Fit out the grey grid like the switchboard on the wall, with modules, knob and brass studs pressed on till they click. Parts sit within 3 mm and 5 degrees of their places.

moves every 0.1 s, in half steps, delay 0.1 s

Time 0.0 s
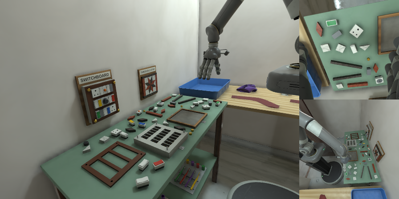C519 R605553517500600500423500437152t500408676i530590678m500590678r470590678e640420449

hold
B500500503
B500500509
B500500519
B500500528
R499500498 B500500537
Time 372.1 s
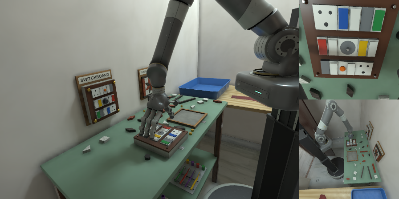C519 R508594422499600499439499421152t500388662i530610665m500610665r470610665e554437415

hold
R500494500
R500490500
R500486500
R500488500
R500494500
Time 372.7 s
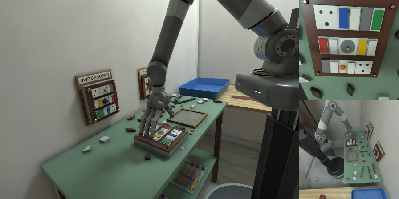C519 R508592422499600499439499421152t500388662i530610665m500610665r470610665e555436415

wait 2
Rt500501501i500501500m500499501r500501500
Rt500505505i500504499m500494505r500504499
Rt500512509i500506498m500487509r500510496
Rt500517512i500512494m500483512r500511494
Rt500516511m500485510r500506497
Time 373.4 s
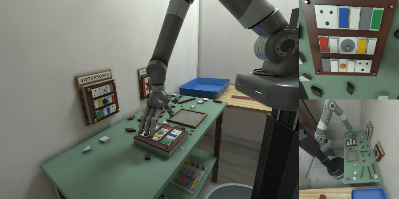C519 R508592422499600499439499421152t500393667i530615663m500603670r470618662e555436415

Rt500511507i500506496m500490506r500505497
Ri500502498
hold
Ri500503497
R500498500t500509500i500503497m500491500
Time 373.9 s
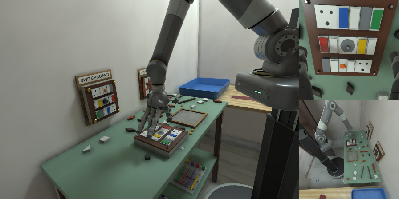C519 R508592422499600499439499421152t500407676i530622660m500591678r470624658e555436415

R500496500t500512500i500503497m500488500
R500494500m500489500
R500492500t500509499m500489499
R500488500t500508499m500489499
R500486500t500508500m500489500
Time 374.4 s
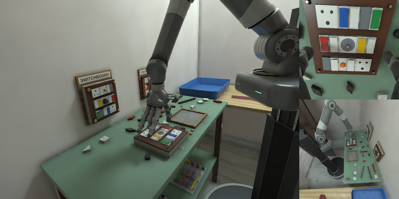C519 R508590422499600499439499421127t500422676i530621660m500572678r470623658e557434415

R499484498500502500500t500507500m500488500
R497484495500506500500t500507499m500487500
R495486489500510500500t500507499m500488500
R492488484500514500500t500508499m500488500
R490490480500516500500t500508500m500488500
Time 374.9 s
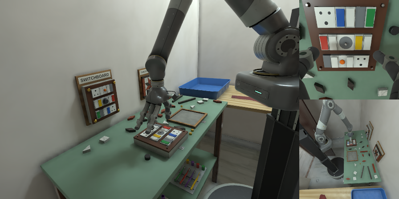C519 R507586419499600499433498426100t500432676i530621660m500555678r470623658e559432412

R489494481500518500500t500509500m500488500
R488496479499520498500t500510500m500488500
R487496478499522498500t500510500m500488500
R485496474502526499500t500510500m500488500
R486498471502528499500t500510500m500488500
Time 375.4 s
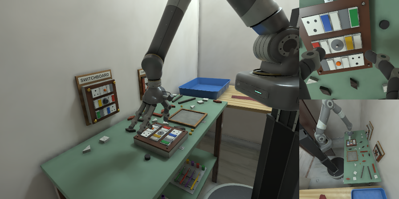C519 R504584413500600499419499442070t500445676i530621660m500537678r470623658e558433406

R485498469500526500500t500512500m500495500
R483498470500528500500t500512500m500495500
R483498470500528500500t500512500m500497500
R483500470500528500500t500512500
R483502470500528500500t500512500m500498500
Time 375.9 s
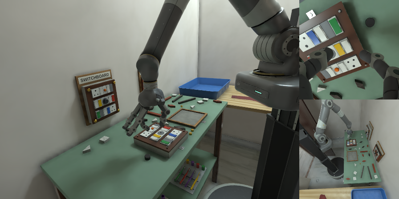C519 R499584405500600499406500466046t500460676i530621660m500529678r470623658e556434398

R485502469500528500500t500502499m500496499
R485502469500528500500t500506499i500501499m500487497r500498501
R483502470500528500500t500501500i500504496m500499500r500501499
R484504472500526500500t500507499i500502498m500493498r500500499
R485506474500524500500t500503501i500505496m500507502
